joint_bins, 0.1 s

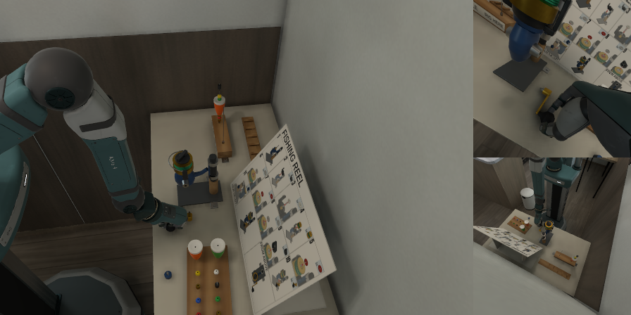R joints -10 52 127 -28 15, 464 93 22, -17 13 -98, 98 -4 -17, 12, tips 15 28 124, 16 64 125, 7 45 63. Torso joints 737. Base. Camera 556 -442 973, 11 63 -77, 99 -12 4

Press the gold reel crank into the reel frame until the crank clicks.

129 128 128 129 122 0 128 128 128 128 128 128 128 128 128 128 128 128 128
